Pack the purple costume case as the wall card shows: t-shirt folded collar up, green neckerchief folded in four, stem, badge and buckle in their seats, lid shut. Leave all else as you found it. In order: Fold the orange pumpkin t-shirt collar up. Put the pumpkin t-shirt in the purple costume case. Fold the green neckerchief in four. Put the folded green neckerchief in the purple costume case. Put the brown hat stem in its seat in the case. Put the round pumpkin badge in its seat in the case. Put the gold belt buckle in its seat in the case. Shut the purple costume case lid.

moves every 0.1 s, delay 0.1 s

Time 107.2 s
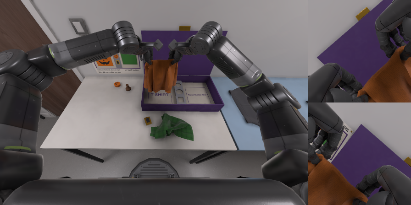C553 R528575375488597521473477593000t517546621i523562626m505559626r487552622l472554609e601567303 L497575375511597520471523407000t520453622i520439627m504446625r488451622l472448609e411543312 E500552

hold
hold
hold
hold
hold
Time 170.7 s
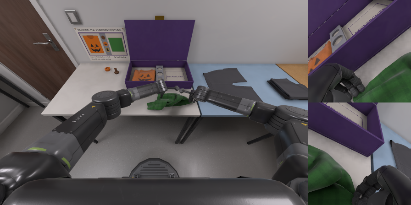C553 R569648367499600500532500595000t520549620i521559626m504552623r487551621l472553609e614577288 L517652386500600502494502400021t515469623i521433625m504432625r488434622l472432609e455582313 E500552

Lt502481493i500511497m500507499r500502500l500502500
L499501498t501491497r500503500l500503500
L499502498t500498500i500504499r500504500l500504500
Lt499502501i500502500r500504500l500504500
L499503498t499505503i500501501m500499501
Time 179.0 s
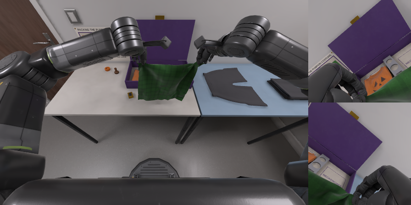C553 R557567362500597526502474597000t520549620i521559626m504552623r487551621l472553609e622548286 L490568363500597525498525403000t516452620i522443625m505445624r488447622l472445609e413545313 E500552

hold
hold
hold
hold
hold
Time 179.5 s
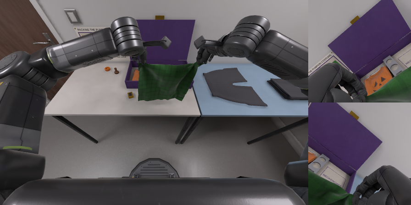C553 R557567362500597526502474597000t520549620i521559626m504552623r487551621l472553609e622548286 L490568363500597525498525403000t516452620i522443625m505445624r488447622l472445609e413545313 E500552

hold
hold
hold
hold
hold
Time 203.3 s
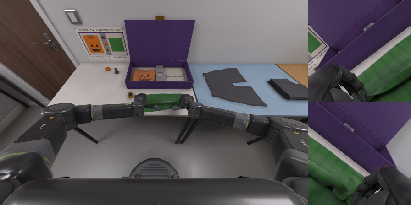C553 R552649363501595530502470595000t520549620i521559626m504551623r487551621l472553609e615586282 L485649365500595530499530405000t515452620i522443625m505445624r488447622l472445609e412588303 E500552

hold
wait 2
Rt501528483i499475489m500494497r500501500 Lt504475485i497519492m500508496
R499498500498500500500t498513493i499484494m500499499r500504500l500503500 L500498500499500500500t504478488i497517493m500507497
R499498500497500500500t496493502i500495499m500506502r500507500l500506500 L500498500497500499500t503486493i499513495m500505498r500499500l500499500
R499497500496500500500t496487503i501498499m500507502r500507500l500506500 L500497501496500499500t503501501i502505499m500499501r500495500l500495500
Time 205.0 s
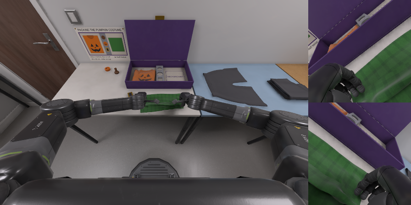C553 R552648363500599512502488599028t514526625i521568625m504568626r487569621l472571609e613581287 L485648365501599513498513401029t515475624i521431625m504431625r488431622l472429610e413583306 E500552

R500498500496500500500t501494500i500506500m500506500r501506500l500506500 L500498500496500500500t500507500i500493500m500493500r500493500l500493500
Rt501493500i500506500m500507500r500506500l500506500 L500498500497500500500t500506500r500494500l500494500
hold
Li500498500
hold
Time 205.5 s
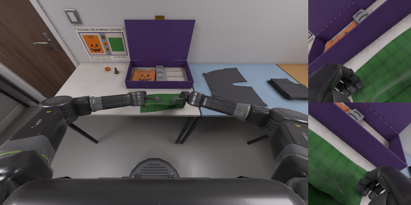C553 R553647363500600508502492600046t515516624i521577626m504577626r487577621l472579610e613580288 L485647365500600507498507400045t515483624i521423625m504423625r487422622l472420610e413582306 E500552

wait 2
R499498502498500500500t500498500i500502500m500502500r500502500l500502500 L500498501499500500500t500502500i500498500m500498500r500498500l500498500
R498498504496500500500 L500498502497500500500m500497500
R496498506494500500500t500495500i500505500m500504500r500505500l500505500 L501498503495500500500t500505500i500495500m500495500r500495500l500495500
R494498506493500500500t500498500i500502500m500501500r500502500l501502500e490493513 L502498503493500500500t500502500i500498500m500498500r500498500l500498499
R491498505493500500500t500494500i500506500m500506500r500507500l501506500 L505498503492500500500t500507500i500494500m500494500r500494500l500494499
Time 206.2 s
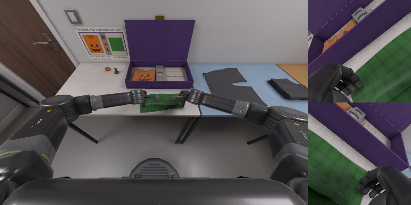C553 R552647365500600502502498600053t515513625i521581626m504581626r487581621l472584610e611579291 L486647366500600503498503400053t515487624i521419625m504419625r487418622l472416610e415580308 E500552

R490497503492500499500t500498500i500502500m500502500r500502500l500501500 L506498502492500500500t500502500i500498500m500498500r500498500l500498500
R488499501492500499500t500493500i500507500m500507500r500506500l501503500 L507499501493500500500t500507500i500493500m500493500r500494500l501497500
R489499500494500500500m500506500r500505500l500504499 L507499500494500500500r500495500l501498500
R489501498496500500500 L507501497
R491502496t500498500 L506503496l500498500
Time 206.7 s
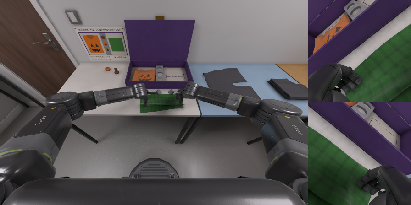C553 R547647366500599490502510599068t515506625i521588626m504589626r487589621l473589609e605578296 L489647367500600490498490400068t515494624i521412625m504412625r487411622l473411609e420579310 E500552

R494502496i500501500 L503503496l500498499
hold
hold
hold
R500499497 L499499497
R500499495 L499499494
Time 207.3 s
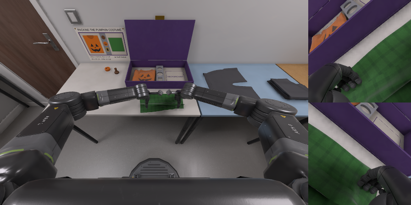C553 R545648365500599489502511599070t515504625i521589626m504590626r487589621l472592608e604578297 L490648366500600490498490401069t515495624i521411625m504411625r487411622l473412609e420580310 E500552

R500499492 L499499491
R501499490501500500500 L499499488
R501499488 L499499487499500500500
R501499487 L499499486
R500499486 L499499485
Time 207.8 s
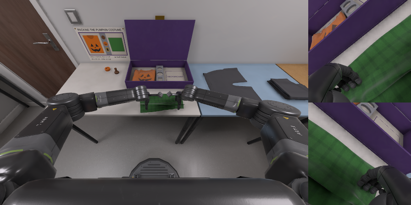C553 R545648361500599490502510599070t515504625i521589626m504590626r487589621l472592608e607579294 L490648361500599490498490401069t515495624i521411625m504411625r487410622l473412609e418581309 E500552

R500499486 L498500485
R500499487 L499500485e494499498
R500499487500499501500 L499499486
R501500487 L499498486
R501499486e506498495 L499499485
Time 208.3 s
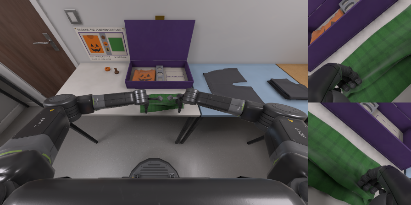C553 R546648355500599490501510599070t515504625i521589626m504590626r487589621l472592608e610579291 L489648354500599489498489401069t515495624i521411625m504411625r487410622l473412609e415581308 E500552

R500499486e505497496 L499499485
R501499487 L499499485
R501500487 L499499485
R500499487 L499500485
R500498487 L499499486
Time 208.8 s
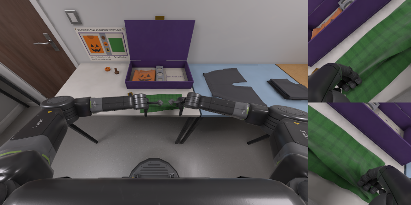C553 R546649349499599490501510599070t515504625i521589626m504590626r487589621l472592608e613579289 L489649347500599489498489401069t515495624i521411625m504411625r487410622l473412609e413582306 E500552

R500499487 L499499485
R501499487 L499499485
R500499487 L498499485
R501499489 L499499487
R500499490 L499499488
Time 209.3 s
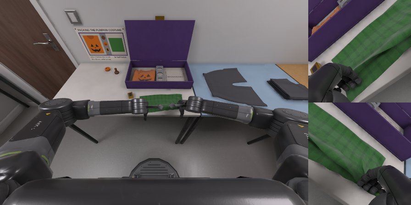C553 R546649343499599490501510599070t515504625i521589626m504590626r487589621l472592608e615579286 L488648341500599489498489401069t515495624i521411625m504411625r487410622l473412609e411584305 E500552

R500499491 L500499489
R500499493 L499499492e498499500
R500499495 L500499495e499498501
L499499498e499498501
R499499499
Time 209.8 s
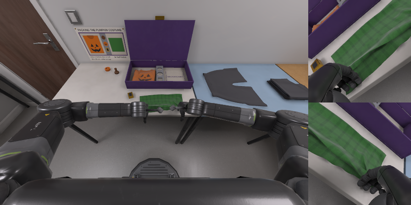C553 R547649340499599490501510599070t515504625i521589626m504590626r487589621l472592608e616579285 L488648337500599489498489401069t515495624i521411625m504411625r487410622l473412609e411584304 E500552

hold
hold
R499496501501500500500t500502500m500499500r500499500l500499500 L500496501t500499500i500501500m500501500r500501500l499498499
R499493502t500510500i500496500m500497499r500497500l500497501 L499493503501500500500t500497500i500503500m500503500r500503500l499500500
R499489504502500499500t500503500m500496500l500497501 L499490506502500500500t501495500m500501500
R499487505503501499500t500510500i500494500m500496500r500495500l500495500 L498488508503500500500t501485499i500508500m500504499r500505500l499501499
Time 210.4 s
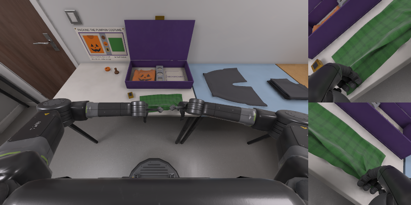C553 R547647341499600490501510600063t515510625i521587626m504588625r487588621l472590609e616579286 L488647338500599490498490401066t515494624i521413625m504413625r487412622l473414610e410583305 E500552

R497486507t500501500i500499500m500498500r500498500l500498500 L498487510503500499500t500496500i500504500m500505500l499500499
R497487509503500500500t500503500i500496500m500495500r500495500l500496500e498494505 L498488511503500499500t500490500i500506500m500505500r500505500l499502499
R497489510503500500500t500502500i500498500m500498500l500497500e498494506 L498490512503500500500t499502500i500502500m500501500r500502500l499495498
R498491511503500500500t501514498i500492499m500496499r500495500l500495500 L498491513t500499500i500504500m500505500r500505500l500500498
R498493512t500502500i500496500m500496500r500496500 L498492514502500500500t500497500m500502500l500503499
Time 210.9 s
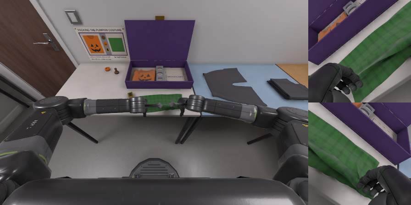C553 R546642345500600495502505600052t515515625i521582626m504582625r487581621l472583609e615577288 L488642344500600495498495400050t515484624i521420625m504418625r487418622l472415610e410580306 E500552

R498493513501500500500t500505499i500496500r500495500l500495500 L499492515t501487498i500506499m500503499r500506500l500507500
R497493514501500500500t501516497i499490499m500493500r500496500 L499494516502500500500t500498500i500503500m500503500l500503500
R497493515502500500500t500502500i500495500m500496500r500496500l500496500 L499494517t500497500i500503500m500502500r500505500l500506500e503493504
R497494516m500495500r500496500l500497500 L498495517502500500500t501485497i500510499m500506500e503493504
R497494516502500500500t499498501i500499500m500499500r500495500l500495500 L498494517t500498500i500504500m500503500r500504500
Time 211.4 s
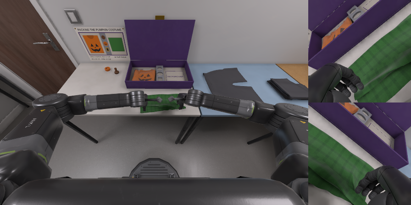C553 R545639353500600497502503600031t516527623i521571625m504575625r487575621l472576609e613576291 L487639352500600497498497400037t515477624i521426625m504423625r487426622l472424609e411577307 E500552

R497495515t499499501i500498500m500498500r500499500l500498500 L499496516i500502500m500504500r500503500l500503500
R497496515502500500500t500503500i500496500m500495500r500495500l500495500 L500495517502500500500t499504502i500501501m500504501r500505500l500505500
R498497514i500496500 L499497517
R498497514502500500500t500504500i500496500m500495500r500495500l500495500 L499498517502500500500t500497500i500504500m500505500r500505500l500505500
R498498513i500496500m500495500r500496500 L499499517t500497500i500504500m500506500
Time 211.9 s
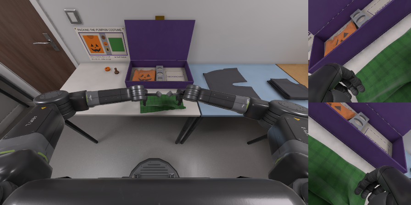C553 R544638361500600500502500600027t515526624i521567625m504569625r487568621l472570609e610576294 L487638361500600499498499400027t515473624i521432626m504430626r487432622l472430609e413576309 E500552

R498500512t500507498i500496499m500498499r500496500l500496500 L500500516t500496500i500505500m500506500r500504500l500504500
R499502510t500501500i500499500m500498500r500499500 L500501515m500505500
R498503508t500501500r500497500l501497500 L499503514t500491498i500505499m500502499r500503500l500503500
R499503506t501511497i500494498m500497499 L499503511t500499500i500502500m500502500
R499502505t500500501i500499500m500498500r500498500 L500503508t500495499i500503499m500502499
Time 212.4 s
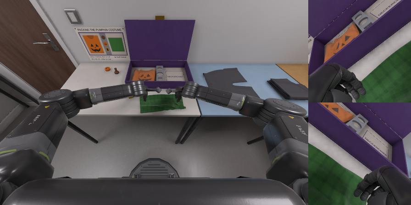C553 R543639366500600500502500600019t515531624i521564625m504565625r487563621l472565609e607577296 L487639369500600500498500400013t515466623i521439625m504437625r488438622l472435609e416577310 E500552

Rt500502500i500499500m500499500l500499500 L500501504t501488496i500507498m500505499
Rt501514495i500493498m500495499 Lt500502500i500499500m500501500
R500499499t500499500i500501500m500501500 Lt499506502
Rt501508497i500497499m500498499
Rt499490503i500504502m500500501
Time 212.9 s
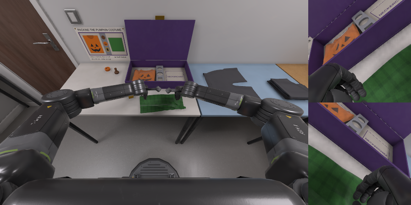C553 R543639367500600501502499600006t516540622i521559624m504562624r487562621l473564609e606577296 L487639371500600500498500400012t515466624i521440625m504439625r488438622l472436609e417577310 E500552

Rt500500501i500500501m500499500
Rt501509497i500495499m500497499
R499501498t500495502i500501501m500500501 L499501499
R499503498t499492502m500501501 L499503499e501499501
R498505497i500504501 L499505499
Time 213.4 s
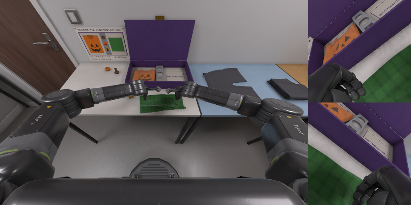C553 R543640367500600501502499600006t516539623i521559625m504560625r487562621l473564609e606577296 L487640371500600500498500400014t515468625i521439625m504439625r488438622l472436609e417577310 E500552

R498507496i500501500 L499506500
R498509495e498502501 L499508500
R498510495 L499510500
R498509496500500499500 L499510499
R498510495 L499510499
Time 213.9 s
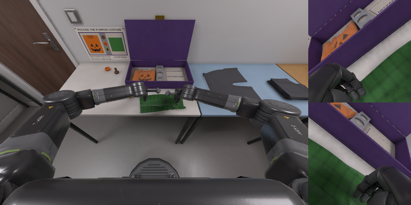C553 R543644366500600501502499600013t515533624i521561625m504561625r487562621l473564609e606579296 L487644371500600500498500400014t515468625i521439625m504439625r488438622l472436609e418579309 E500552

R498510495 L499509499
R498509495 L499508500
R498506497 L500506500
R499504497 L500505499
hold
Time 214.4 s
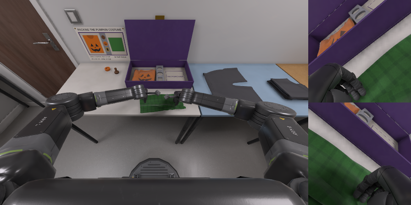C553 R542648364501600500502500600014t515533624i521561625m504561625r487562621l473564609e605581295 L487648371500600500498500400014t515468625i521439625m504439625r488438622l472436609e418581309 E500552

R500500498
hold
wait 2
R499500499 L499500499
R499501499 L499501499
R499501499 L499502499
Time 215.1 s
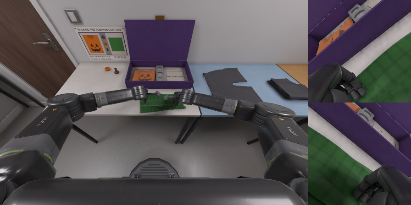C553 R542649364501600500502500600014t515533624i521561625m504561625r487562621l473564609e605581295 L487649371500600500498500400014t515468625i521439625m504439625r488438622l472436609e418581309 E500552

R500501500 L500502500
hold
R500501499 L500501499
L499501499
R499501499 L499501499
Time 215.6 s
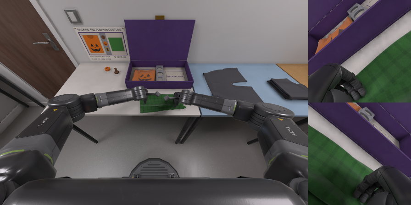C553 R542650364501600500502500600014t515533624i521561625m504561625r487562621l473564609e605582295 L487651371500600500498500400014t515468625i521439625m504439625r488438622l472436609e419582309 E500552

R499501499 L499501499
R500501499t500498500i500501500m500502500r500501500l500502500 L500501498t500502500i500497500m500497500r500497500l500498500
R500501498 L500501497
R500501497t500496500i500503500m500503500r500503500l500503500 L500502497t500505500i500496500m500495500r500496500l500496500
Rt500495501i500502500r500502500 L499502496t501506500m500497500r500497500
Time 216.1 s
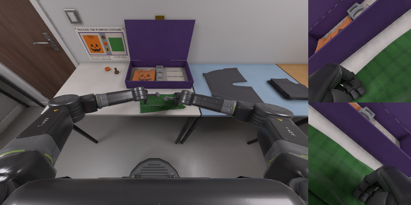C553 R542651364501600500502500600016t515532624i521563625m504563625r487564621l473566609e605582295 L487651371500600500498500400017t515468624i521436625m504436625r488435622l472434609e419582309 E500552

R500501497t500493501i500504500m500502500r500503500l500503500 L499501495t501510500i500494500m500495500r500496500l500495500
R500501497t500493501l500502500 L499501495t501510501i500494501
R500501496t500492501i500504500m500503500r500503500l500503500 L500501496t500511501i500493501m500494501r500495500l500495500
R500501496t500492501i500502500m500502500 L500501496t500509501i500494501r500497500
R500502496t500491501i500502500m500503500r500503500l500503500 L499502495t500510500i500491500m500495500r500495500l500496500
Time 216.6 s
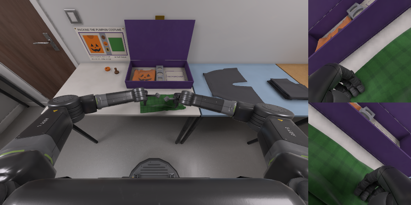C553 R542651363501600501502499600026t515527624i521567625m504567625r487568621l472570609e605582295 L487651370500600500498500400034t515479624i521430625m504429625r487429622l472427609e418583308 E500552

R500502496 L499502495t501508500i500492500r500497500
R500501496t501492500i500502500m500503500r500502500l500502500 L499501495t501509500i500491500m500494500r500496500l500496500
R500501496i500502500 L499501496r500497500
R500501496t501492500i500503500m500503500r500503500l500503500 L499501496t500508500i500492500m500493500r500495500l501495500
R500501496 L499501496t500505500r500497500
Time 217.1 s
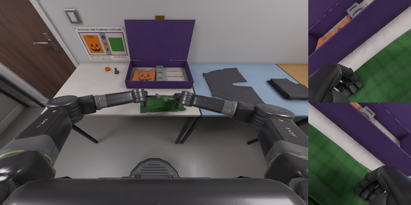C553 R542651362501600500502500600036t516519624i521570625m504571625r487571621l472573609e605582294 L487651368500600500498500400052t515488624i521420625m504422625r487423622l472421609e417583308 E500552

Rt500494501i500503500m500503500r500503500l500503500 L499501495t500506499i500494499m500492500r500496500l500495500
R500501496 L499501495t500505500i500496500r500497500l500497500
Rt499496500i500503500m500503500r500502500l500503500 L499501495t500507500i500496500m499492500r500495500l500496500
R500502496r500502500l500502500 L499501496t500505500i500501500
R500502496t499496500i500503500m500502500r500503500l500503500 L499502496t500506499i500501500m499493500r500495500
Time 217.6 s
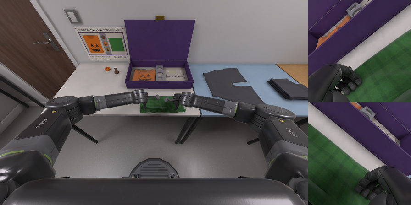C553 R542651361500600500502500600044t515516624i521574625m504575625r487575622l472577609e606583294 L487651366500600500498500400065t515493624i521413625m504413625r487417622l472415609e417583307 E500552

R500501496 L499502496t500506500m500495501r500497500l500498500
R500501496t499495500i500503500m500503500r500503500l500503500 L499502495t500508500i500497501m500493501r500496500l500497500
R500501496i500502500 L499502495
R500501496t500495500i500503500m500503500r500503500l500502500 L499502494t500510499i500496500m500491500r500495500l501497499
R500501496i500502500 L499502494i500496499l500496499
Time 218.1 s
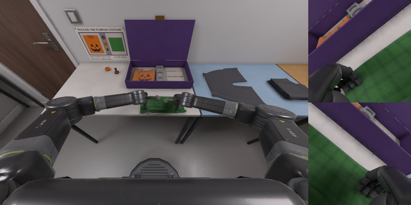C553 R542651360501600500502500600050t515513624i521578625m504578625r487579621l472581609e606583293 L487651365500600500498500400071t515496624i521411626m504408625r487411622l473411609e416584307 E500552

Rt500495500i500503500m500503500r500503500l500503500 L500502495t501512499i500494499m501491500r500495500l500494498
R500501496 L500502495i500496500r500497500
Rt500494500i500503500m500503500r500503500l500503500 L500501495t501512499i500496500m500492500r500496500l500496498
R500501496 L499501495t500509499l500498499
Rt500494500i500503500m500503500r500502500l501502500 L499501496t499506499i500497500m500493500r500496500l500496498
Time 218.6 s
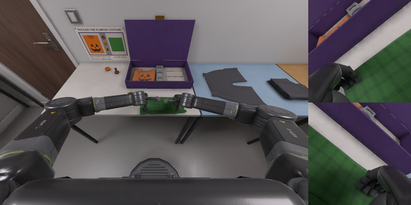C553 R542651359501600500502500600058t515509624i521582625m504582625r487583621l472585609e606583293 L487651363500600500498500400093t516510623i521404625m504399625r487405622l473406607e416584307 E500552

R500501496m501503500 L499501496t499497501
Rt500495500i500503500m501505500r500503500l500502500 L499501496t500497501i500496500m500495500r500495500l499494497
R499501496l500502500 L499501496t500496501
R499501496t500494500i500503500m500505500r500503500l500502500 L499501496t500500501i500496500m500496500r500495500l499494497
R500501496t500495500m500504500l500502500 L499501496t500501500
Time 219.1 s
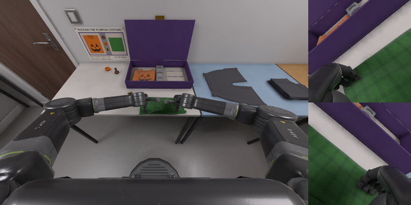C553 R542651358501600500502500600066t515506624i521586625m505587625r487586621l472588609e607583293 L487651362500600500498500400096t515508624i521399625m504393625r487398622l473402605e415584306 E500552

R500501496500500500500t500494500i500503500m500505500r500503500l500502499 L499501495t500504499i500497499m500496500r500496500l499495497
L499501495t500505499m500497501
R500501497t500497500 L499501496m500499501
Rt500499500i500499500r500499500l500502499 L499501497i500499500m500501501
Rt500508500i500495500m500498500r500495500l499499499 Lt500499500m500503500
